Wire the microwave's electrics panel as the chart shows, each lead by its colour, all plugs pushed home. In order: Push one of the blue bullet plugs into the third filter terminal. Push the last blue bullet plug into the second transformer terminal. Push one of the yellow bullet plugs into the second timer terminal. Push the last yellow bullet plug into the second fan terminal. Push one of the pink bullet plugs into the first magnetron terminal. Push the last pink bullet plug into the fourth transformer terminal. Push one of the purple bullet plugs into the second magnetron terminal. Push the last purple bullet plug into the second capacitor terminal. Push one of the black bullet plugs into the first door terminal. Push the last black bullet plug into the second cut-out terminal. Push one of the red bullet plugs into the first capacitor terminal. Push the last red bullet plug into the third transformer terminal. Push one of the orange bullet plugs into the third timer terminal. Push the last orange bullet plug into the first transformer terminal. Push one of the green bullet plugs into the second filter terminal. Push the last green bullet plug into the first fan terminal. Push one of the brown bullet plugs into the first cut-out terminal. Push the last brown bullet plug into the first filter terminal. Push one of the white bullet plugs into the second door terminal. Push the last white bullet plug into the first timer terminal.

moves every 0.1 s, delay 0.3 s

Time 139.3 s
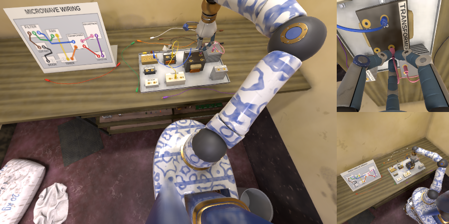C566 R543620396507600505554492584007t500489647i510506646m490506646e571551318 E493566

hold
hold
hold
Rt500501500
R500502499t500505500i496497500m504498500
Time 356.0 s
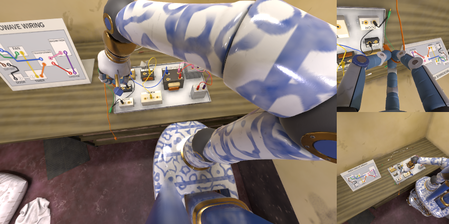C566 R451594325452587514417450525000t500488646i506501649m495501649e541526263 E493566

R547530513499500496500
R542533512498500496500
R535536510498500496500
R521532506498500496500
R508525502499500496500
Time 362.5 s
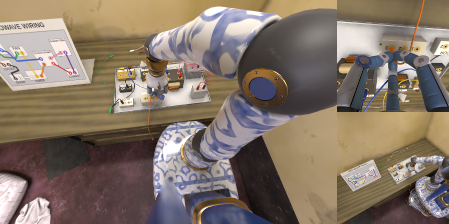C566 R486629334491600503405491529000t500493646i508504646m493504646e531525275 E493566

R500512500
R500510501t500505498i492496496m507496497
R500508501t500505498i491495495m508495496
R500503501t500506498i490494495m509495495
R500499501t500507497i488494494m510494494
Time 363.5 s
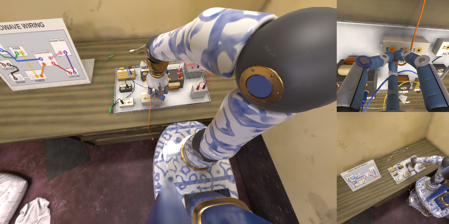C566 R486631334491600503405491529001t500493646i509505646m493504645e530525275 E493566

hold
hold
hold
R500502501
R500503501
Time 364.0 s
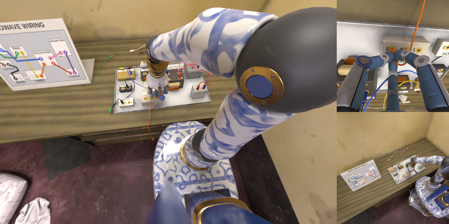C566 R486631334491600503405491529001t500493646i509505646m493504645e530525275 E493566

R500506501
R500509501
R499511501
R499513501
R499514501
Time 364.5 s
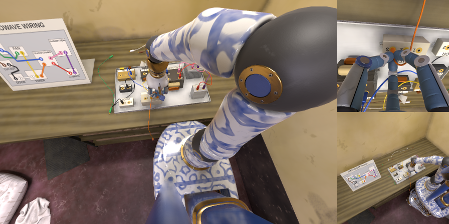C566 R486631334491600503405491529000t500494645i509505646m493504645e530525276 E493566

R499512501t500503499i492495496m506496497
R499507501i493496497m505496498
R500502501
R500501501
hold
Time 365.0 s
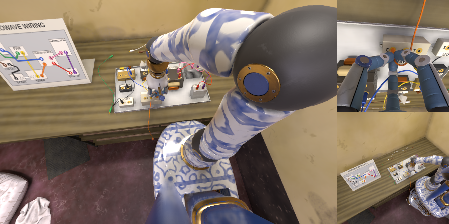C566 R486632335491600503405490529000t500494644i509505646m493505645e530525277 E493566

Rt500505498i490495495m507495496
Rt500506497i489494494m508495495
Rt500507497i488493494m510494495
Rt500507496i487493493m511494494
hold
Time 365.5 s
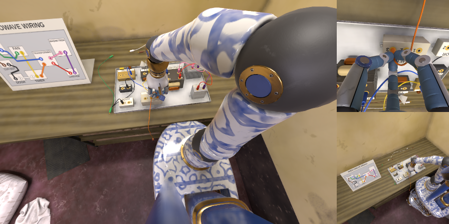C566 R486631334491600503405491529001t500493645i509505646m493504646e530525276 E493566

hold
Ri488493493m510494494
Rt500501498i494497495m504497496
Rt500491501i504503499m494503500
Rt500485501i510506500m488507501
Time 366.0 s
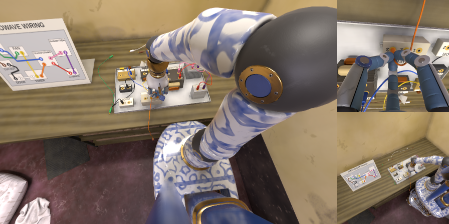C566 R486631334491600503405491529001t500493645i509505646m493504646e530525276 E493566

Rt500484502i511507502m487508502
Rt500491501i510506502m491505501
hold
Rm499500500
Rt500501500
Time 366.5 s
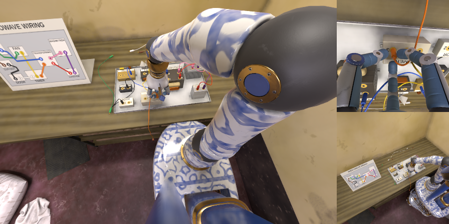C566 R486632334491600503405491529023t500480646i517509646m484509646e530525276 E493566

hold
R500499500i500501500
hold
R500497500i499500500
R500491500i499500500
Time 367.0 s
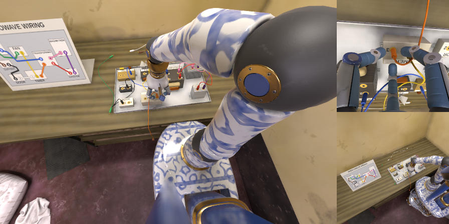C566 R486632334491600503405491529031t500477647i522512647m480511646e530525276 E493566

R500485500
R500481500500500499500i499500500
R499479500i499500500
R499478500499500498500i499499500
R500477500
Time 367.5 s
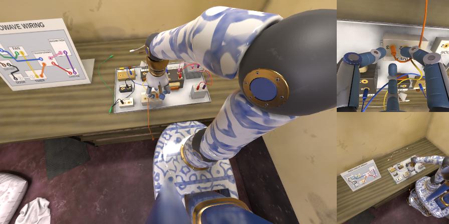C566 R486628334491600503405491529030t500478647i521512647m480511646e531525274 E493566

R500477500499500498500
R500478500499500498500
R500487501
hold
R500500500
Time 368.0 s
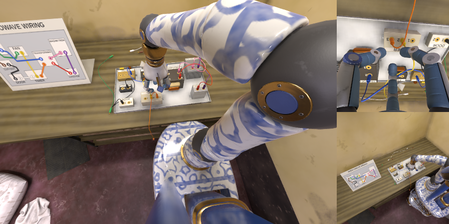C566 R486616334494600502405494529030t500478647i520511647m480511646e534525271 E493566

hold
hold
hold
B497502500
B491505500
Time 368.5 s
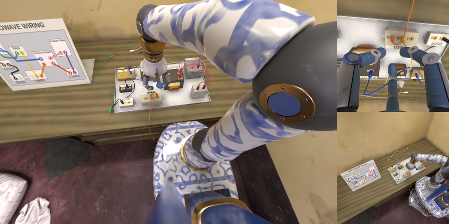C566 R486613334495600501404495529030t500478647i520511647m480511646e534525271 E493566

B485509500
B479513500
B475516500
B470518500
B466520500
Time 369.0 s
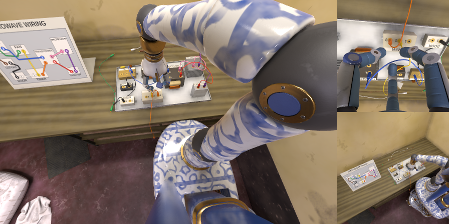C566 R486613334495600501404495529030t500478647i520511647m480511646e534525271 E493566

B462522500
B459525500
B457526500
B456526500
B456526500
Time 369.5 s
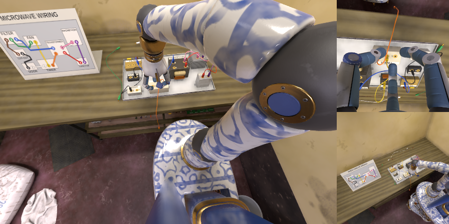C566 R486613334495600501404495529030t500478647i520511647m480511646e534525271 E493566

B457526500
B458526500
B460524500
B462522500
B466520500
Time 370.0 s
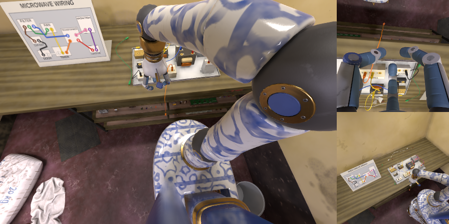C566 R486613334495600501404495529030t500478647i520511647m480511646e534525271 E493566

B471518500
B476515500
B481512500
B486508500
B492504500
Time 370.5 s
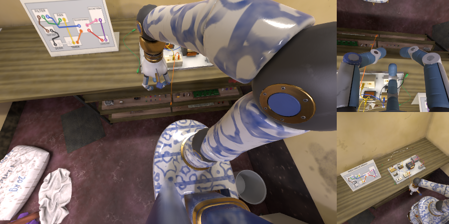C566 R486613334495600502404495529030t500478647i520511647m480511646e534525271 E493566

hold
hold
hold
hold
R502510502502500497500t500497500i502501500m498501500
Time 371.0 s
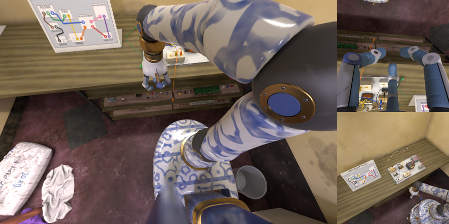C566 R486613334495600502404495529030t500478647i520511647m480511646e534525271 E493566

R505522504505500494500t500495500i504502500m496503500
R508536507508500490500
R511547509511501486500
R513556511513501484500
R513559512514501483500
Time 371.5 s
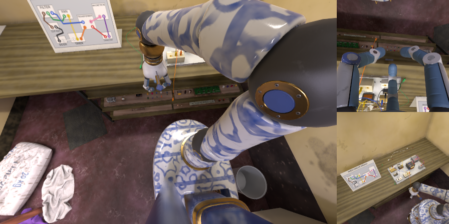C566 R487617335499600505404498529034t500475647i521512647m479512646e533525272 E493566

R513560512514501483500
R512562512514500484500
R510561514513500486500
R508561516510500489500
R504561520507500493500
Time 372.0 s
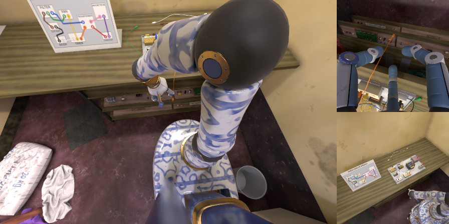C566 R495646342527593525407518533039t500473647i524513647m476514646e517528287 E493566

R501560523504500497500e445549527
R499556524
R498550522
R498538517
R498526512
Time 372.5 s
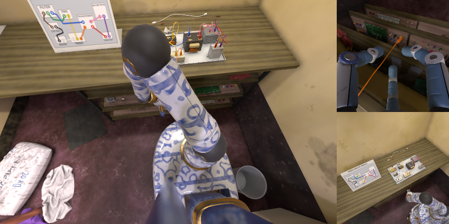C566 R498677351543582538412529536039t500473647i524513647m476514646e486549305 E493566

R499513507
hold
hold
hold
hold
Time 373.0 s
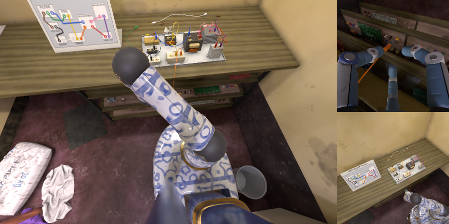C566 R497695359543582538412529537039t500473647i524513647m476514646e475566313 E493566

R505503505499500501500
R511506510
R514508512498500502500
R513507511498500502500
R513505512499500502500
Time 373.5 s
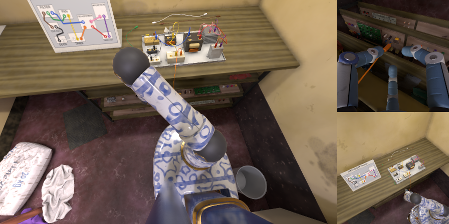C566 R499696361542583538411528536039t500473647i524513647m476514646e475566313 E493566

R513504512499500501500
R513503512
R512501511
R507500507
hold
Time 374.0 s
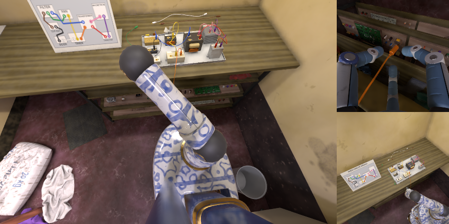C566 R505699367540585535410527535039t500473647i524513647m476514646e477569319 E493566

hold
hold
Rt500508503m507496502
hold
Rt500510501m507496501
Rt500514497m507495500
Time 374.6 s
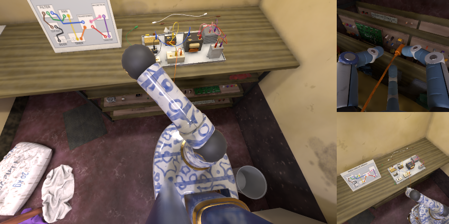C566 R508700369540585535410527535039t500473647i524513647m476514646e478570321 E493566

Rm508495499
Rt500507498m509495498
hold
Rm504498499
hold
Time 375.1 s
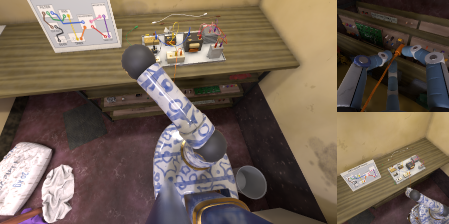C566 R508700369540585536410527535018t500491647i524513647m488507648e478570321 E493566

hold
R501501500t500504500i495498500m504497500
hold
R500501500i495497500
Rt500505500i495497500m505497499
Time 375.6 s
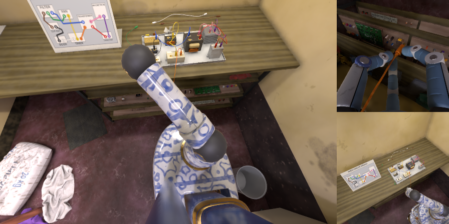C566 R508700369540585536410527535014t500492646i524513647m492505647e478570321 E493566

Rt500506499i495497500m507496498
Rt500506499i495497500
Ri495497500
Ri494497499m504496497
Ri494497499
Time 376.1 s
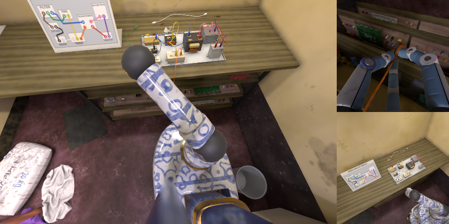C566 R508700369540585536410527535005t500495648i516509647m495505649e478570321 E493566

R501497496t500506497i496498498m507494496
R501491490t500511495i491495495m514490492
R502482481t500515491i485491490m519487487
R504474472t500514492i486492492m518488488
R507466468500501501500t500509495i493496496m512490492
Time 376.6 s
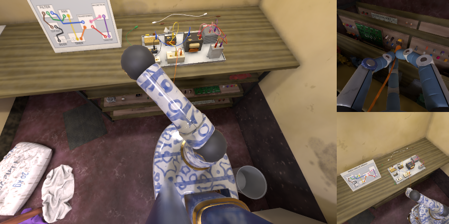C566 R508699368540585535411527536001t500496648i512507647m495505649e478570320 E493566

R511460471500503501500i495497497
R515456480500505501500m512490492
R519453491499507501500
R521451498499508501500
R522451502499509502500
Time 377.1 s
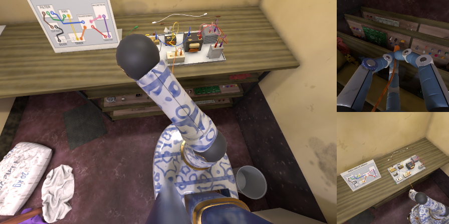C566 R512683354539585535411525538000t500497648i511505646m495505649e482554309 E493566

R523451503499510502500
R525451504499510501500
R525452505499510501500
R526453506499510501500
R527453506499510501500
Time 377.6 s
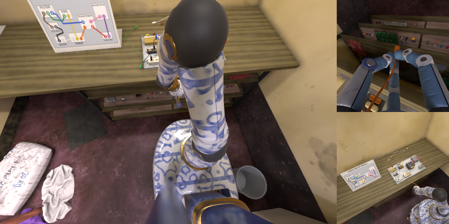C566 R523657353540587528416522550000t500497648i511506646m495507649e510534299 E493566

R528454506499510501500
R529454506499511501500
R529454506499511501500
R528455506500510500500
R528456506500510500500
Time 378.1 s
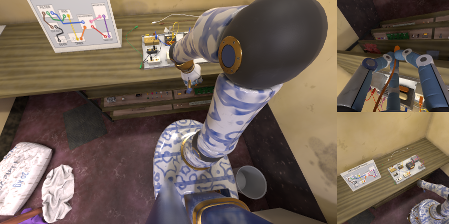C566 R537633356542589520426520564000t500497648i511506646m495507649e527527284 E493566

R524462506500509500500
R518472504499506500500
R512482502500504499500
R505492501500502499500
hold
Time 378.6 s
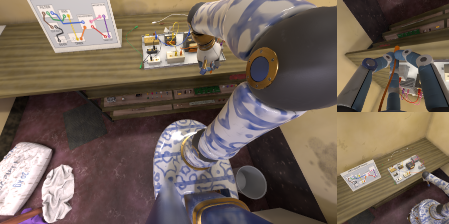C566 R550612358543590512437519575000t500497648i511506646m495507649e534525276 E493566

hold
hold
hold
B503501500
B509502500
R500500501 B516503500
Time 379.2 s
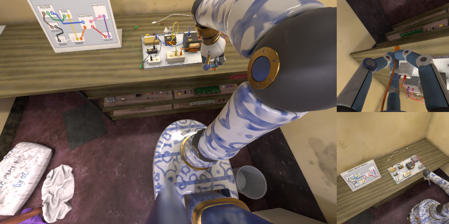C566 R552608358544589511439520577000t500497648i511506646m495507649e534525276 E493566

B523504500
B530505500
B535506500
B540507501
B543508501
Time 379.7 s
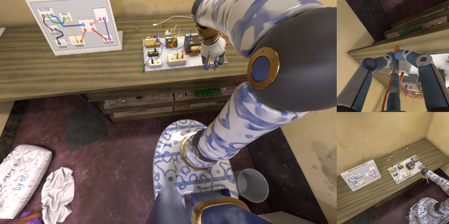C566 R552608359544589511439520577000t500497648i511506646m495507649e535525274 E493566

B546509500
B547509500
B548509500
B548508501
B547508500
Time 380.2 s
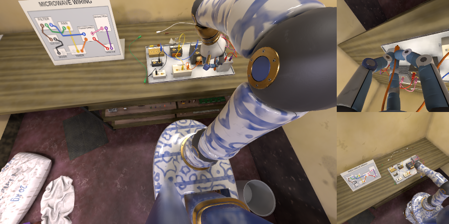C566 R552608358544589511439520577000t500497648i511506646m495507649e535525273 E493566

B544508500
B540508500
B536507501
B530505500
B524504500
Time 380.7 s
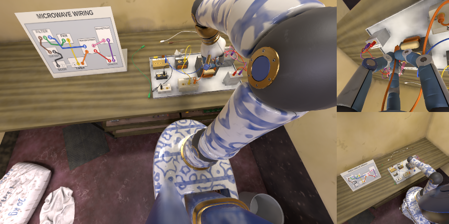C566 R552609358544589511439520577000t500497648i511506646m495507649e535525274 E493566

B518503500
B511502500
hold
hold
hold
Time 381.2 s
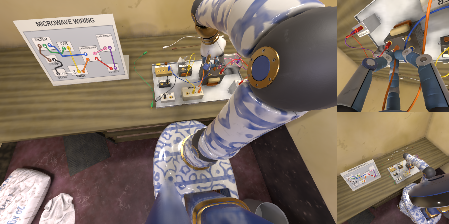C566 R552609358544589511439520577000t500497648i511506646m495507649e534525275 E493566

hold
R501506502500506509500
R502511503500513517500
R504513505500516520500
R503512505499515519500
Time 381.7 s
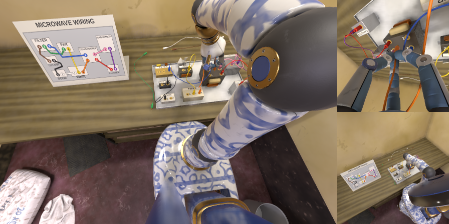C566 R552609358543590511439520577000t500497648i511506646m495507649e534525276 E493566

R502507503499509512500
R501503502500503505500
R500500499
hold
hold
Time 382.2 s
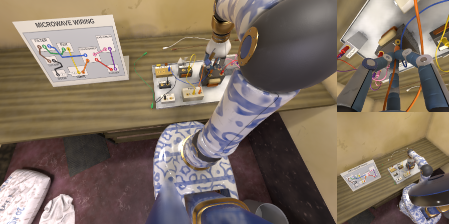C566 R553614360517598503455506589000t500497648i511506646m495507649e533526282 E493566

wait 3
R501503501
R501505501
R501504501
hold
hold
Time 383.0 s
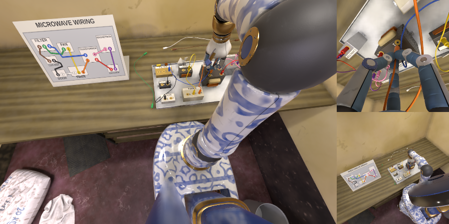C566 R553615360517599503455505589000t500497648i511506646m495507649e533526282 E493566

hold
hold
R499502499
R498504498499500500500
R499505498
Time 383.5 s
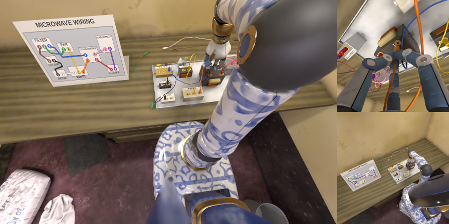C566 R553616360517599503455505589000t500497648i511506646m495507649e533526283 E493566

R501504500
R501503501
R501502502
R501502501
R501503501
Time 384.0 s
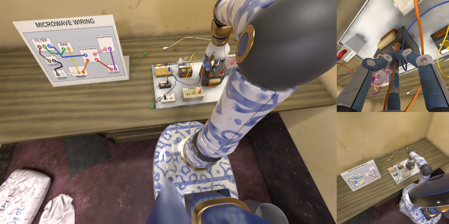C566 R553618360517599502455506589000t500497648i511506646m495507649e533526284 E493566

R500504500
R500504500
hold
R500503500
hold
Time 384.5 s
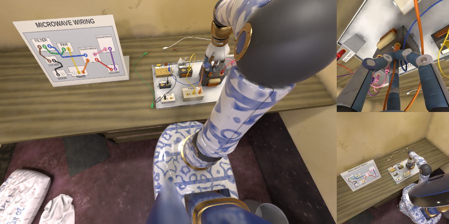C566 R553619360517599502455506589000t500497648i511505645m495507649e533526285 E493566

hold
R498503501499500505500t500508496
R497503502499500509500t500505497i495498499m508492494
Rt500498498i497499500m501496496
R499502501499500502500t500493499i498500501m496499498
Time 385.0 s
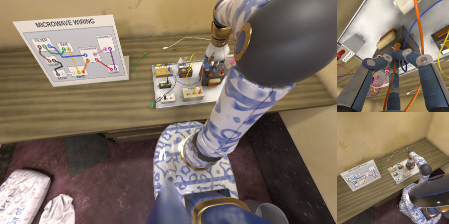C566 R553619361516599502455505589000t500497648i511505645m495507649e533526285 E493566

Rt500494499m496500498
Rt500495500
R501501500i499502502m499501499
Rt500499500
Rt500501500m501500500
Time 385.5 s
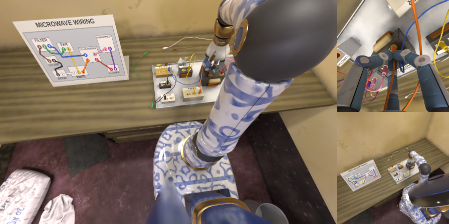C566 R552620361509600501454503589003t500491647i509504646m491504647e533527287 E493566

Rt500501500
hold
Rt500502500i498500500m502500500
R500499500t500505500i498499499m501500500
R500498500t500505500
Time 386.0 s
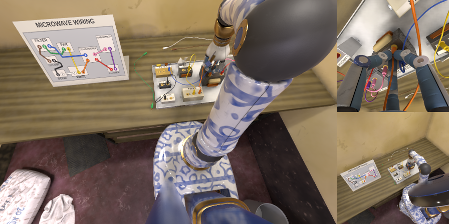C566 R552620361509600501454503589004t500490647i509505648m491505647e533527287 E493566

R500498500t500502499i495497498m503498499
Rt500506497i490494495m509495496
R501501500t500506496i489494494m509495495
R501504499i490495495
R501506499
R501508500
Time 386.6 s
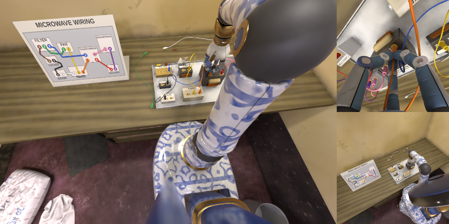C566 R552619361509600501454503589001t500493647i508504647m492504647e533527286 E493566

R501510501
R501511500t500507497i489495495m509496496
R502513500i488495494m510495495
R502515500t500509496i487494493m511494494
R502515500t500510495i487494493m513494493
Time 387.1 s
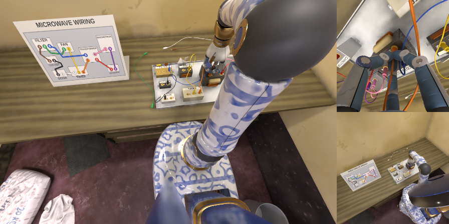C566 R552621361509600501454503589000t500493646i508503647m492504646e533527287 E493566

Rt500511494i486493493m514494493
R503509501
R503503501
R503502500
R502502500
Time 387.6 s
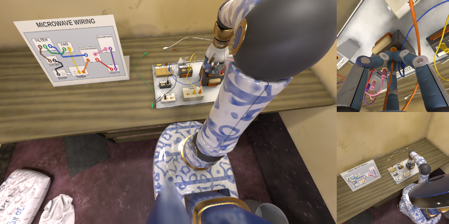C566 R552622361508600502454502589000t500492647i507503645m491503646e533527288 E493566

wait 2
R501503500
hold
R501506500
R501510500
R501513500
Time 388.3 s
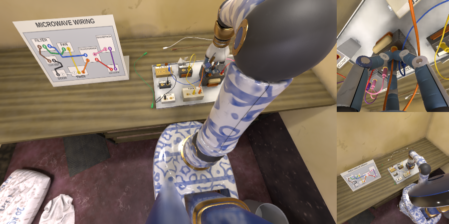C566 R552621361509600501454503589000t500493646i507503647m492503647e533527287 E493566

R502516500
hold
R503514501
R502508501
R502502501
